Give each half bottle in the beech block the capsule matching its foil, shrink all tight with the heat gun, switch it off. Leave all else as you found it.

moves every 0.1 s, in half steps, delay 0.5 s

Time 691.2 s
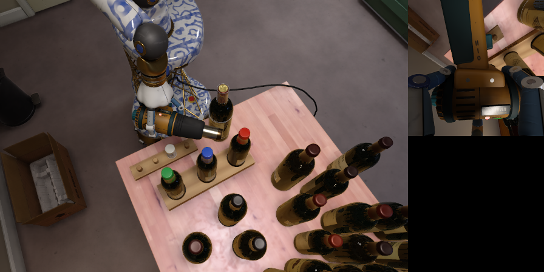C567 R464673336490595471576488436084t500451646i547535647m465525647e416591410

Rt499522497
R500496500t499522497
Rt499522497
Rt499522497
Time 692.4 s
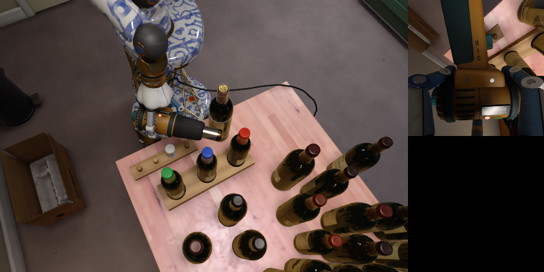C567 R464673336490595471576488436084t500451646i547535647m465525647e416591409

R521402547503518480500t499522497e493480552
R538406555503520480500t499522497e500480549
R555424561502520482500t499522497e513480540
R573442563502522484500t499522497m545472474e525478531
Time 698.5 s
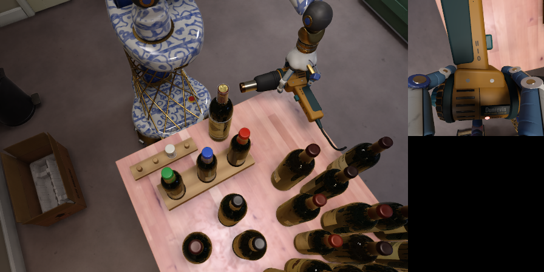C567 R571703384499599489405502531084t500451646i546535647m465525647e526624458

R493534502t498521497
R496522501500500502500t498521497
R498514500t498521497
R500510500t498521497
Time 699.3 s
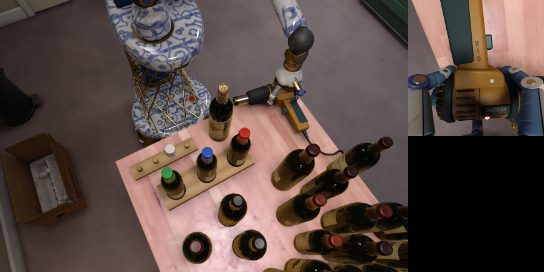C567 R567726385498599488405502531084t500451646i546535647m465525647e529633459

Rt498521497
Rt498521497
R498500500500500498500t499515498i472487496m534480486
R498498500t500504500i491497500m511494498
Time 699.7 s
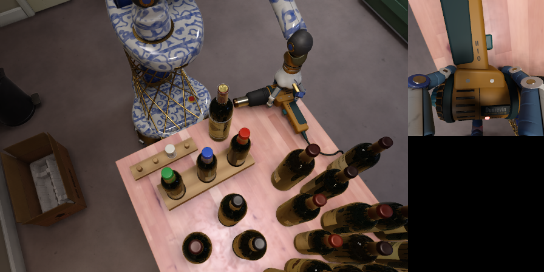C567 R567728385498599488405502530084t500451646i546535647m465525647e529634459

R498496501t500499500i500501500m499500500
R500496500t500499500i500502500m499501500
R500494502t500499500i500502500m499500500
R500492500t500498500i501502500m499500500
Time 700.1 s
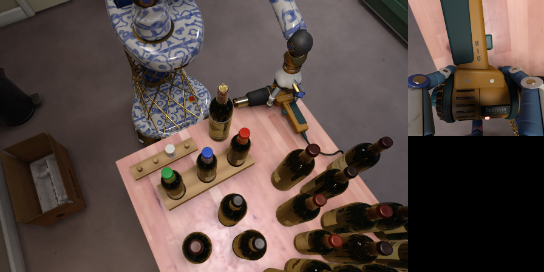C567 R567729385498599488405502530084t500451646i546535647m465525647e529634459

Rt500493500i506503500m494502500
R498492500t500488500i514506499m482506499
Rt500484501i522508498m475509498
R500494502t500486501m471511497
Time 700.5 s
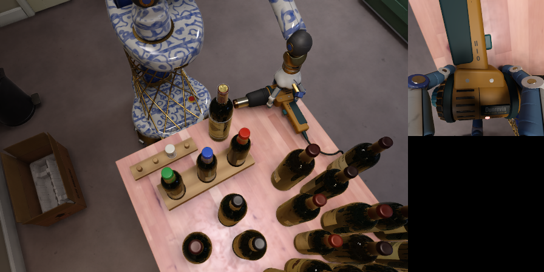C567 R567728385499599489405502530089t500448646i549535648m462527647e529633459

R500492500t500484501i509502499m481508499
R500482500t500487500
R498470500m499501501
R498450500t500495499m501500501
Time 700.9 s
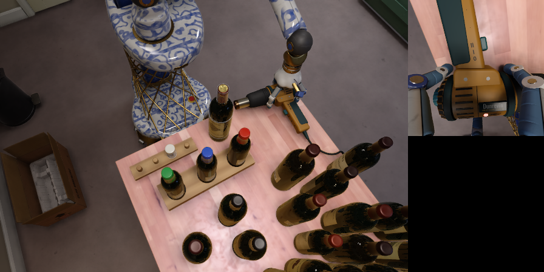C567 R567727385499599489405502530102t500442646i554537648m456530647e529633459

R498432500t500498500
R499416498500498500500
R500416494497492497500i500499500
R504436483492482492500
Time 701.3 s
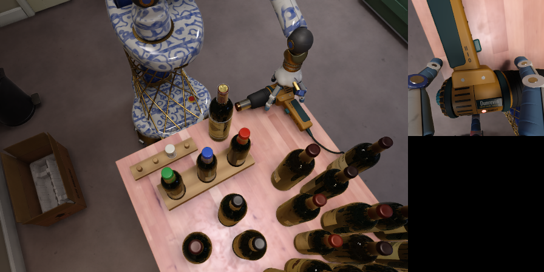C567 R567725385499599489405502530142t500422647i571542646m428541645e529632459

R509460471486476488500
R512476468483472487500
R512484468483470485500
R514486468483470484500
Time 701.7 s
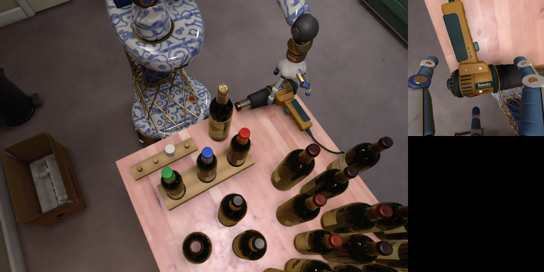C567 R567709385500599488404503529142t500417647i571542646m429541646e525623461

R513486466483470485500
R510488467483470485500
R510488467483470484500e478462472
R511488466483470484500e478462466
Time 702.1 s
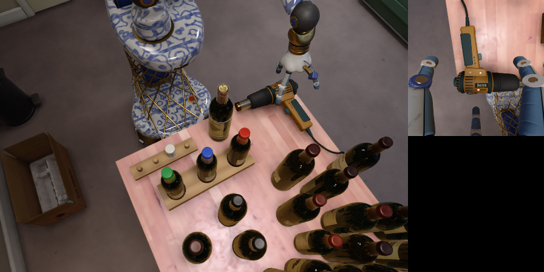C567 R570702380509598481402512513142t500418647i571541646m429541646e523619461

R511486466483472485500e479466462
R512488468483472485500e480470458
R510488467483470485500e481474454
R511488466483470485500e487486460
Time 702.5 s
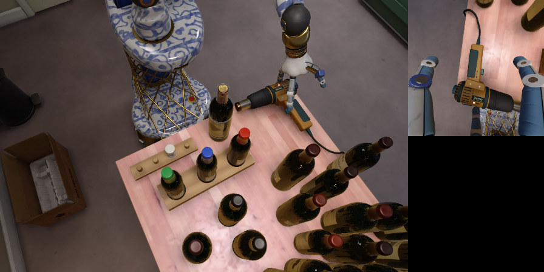C567 R573699373526593474403523488142t500418647i571541646m429541646e520613458

R510490467485470486500e500502467
R508500475485468486500e511514474
R507512481485470486500e515522479
R505518489486476488500e515522483
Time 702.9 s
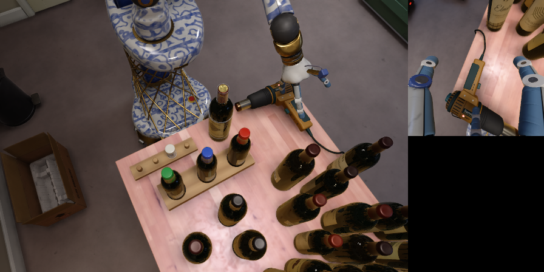C567 R577696365544585470413532462142t500418647i571541646m429541646e514604448

R501516494490484491500
R500510500495492495500
hold
R500500500
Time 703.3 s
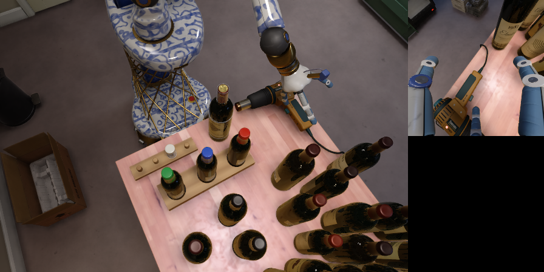C567 R579695359558577473426535442142t500418647i571541646m429541646e515605443

hold
R500502500
R504510507
R511522513
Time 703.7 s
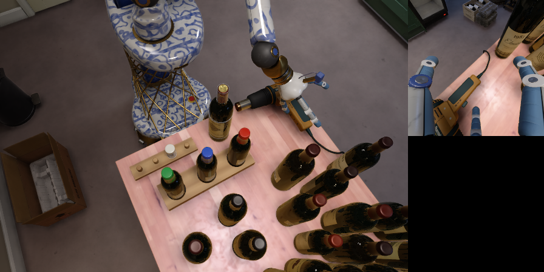C567 R580698358566571475436535431142t500418647i571541646m429541646e517609440

R517534521
R519538523
R516534520
R509526513e516524512
R502520507e516526512
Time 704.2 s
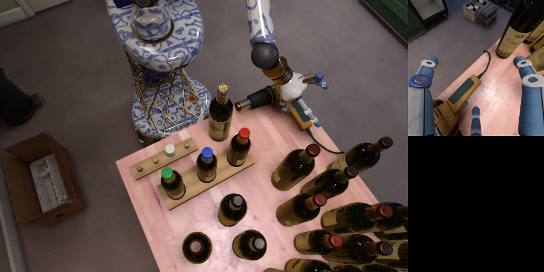C567 R580699358566571475437535431142t500418647i571541646m429541646e517609441

R500518506500498500500e514522512
R499516506
R500516506
R500514510m494502498
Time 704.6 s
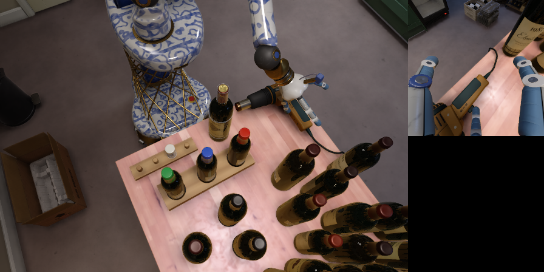C567 R584707363566571475436535431142t500418647i571541646m429541646e521615443

R499510512m491502497
R497508514m488502496
R496506516m485503495
R496506516m482504494
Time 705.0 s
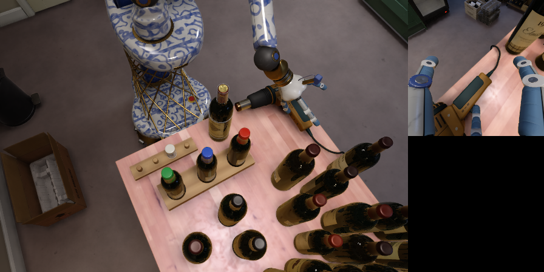C567 R583709364565572476436534431142t500418647i571541646m433540648e523617445

R497504514m480504493
R498498510m479504492
R496488507m478504491
R496470499m479503491
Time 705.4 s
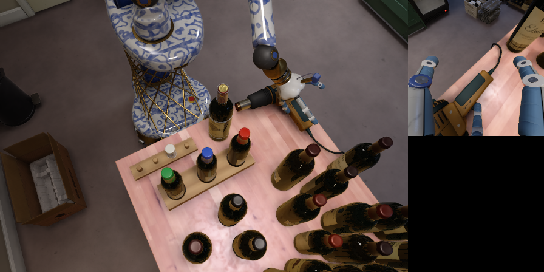C567 R582710365565572475436534431141t500418647i571541646m440540649e523617447

R492452492m483503492
R481440485m500500501
R470436480500502498500m510498505
R456434477m513498506
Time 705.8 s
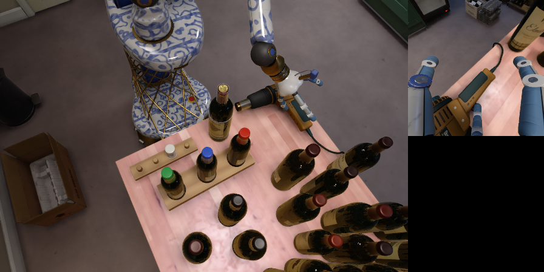C567 R581708368565572475437534430142t500418647i571541646m435541649e522615449

R449438475e460452488
R460452480
R474470487
R489486495
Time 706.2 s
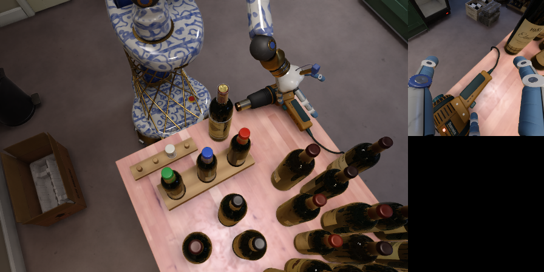C567 R578698366566571475437535431142t500417647i571541646m417543641e516607449

hold
hold
hold
hold
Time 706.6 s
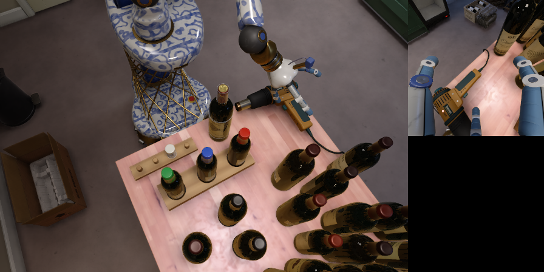C567 R570686362566570475437535431142t500418647i571541646m428542646e510600447

hold
hold
hold
hold
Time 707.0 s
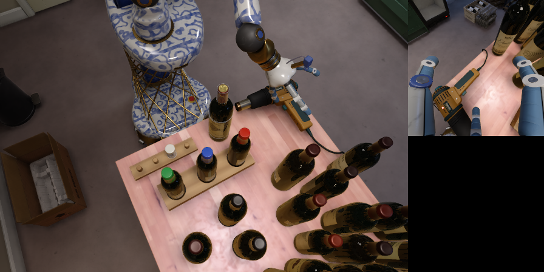C567 R569685362566571475437535431142t500418647i571541646m428542646e510599447

hold
hold
hold
hold
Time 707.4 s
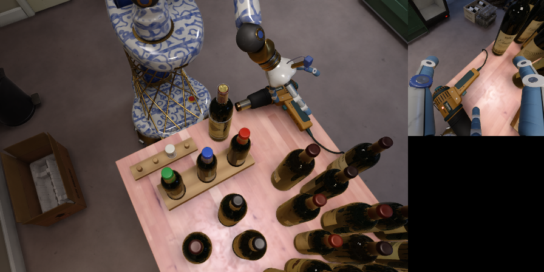C567 R569685362566571475437535431142t500418647i571541646m428542646e510599447

hold
hold
hold
hold
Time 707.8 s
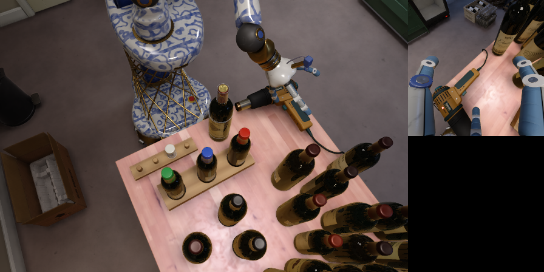C567 R569685362566571475437535431142t500418647i571541646m428542646e510599447

hold
hold
hold
hold
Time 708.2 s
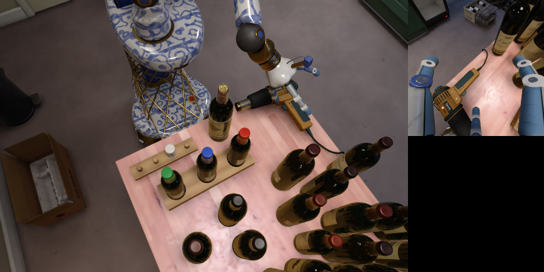C567 R569685362566571475437535431142t500418647i571541646m428542646e510599447

done
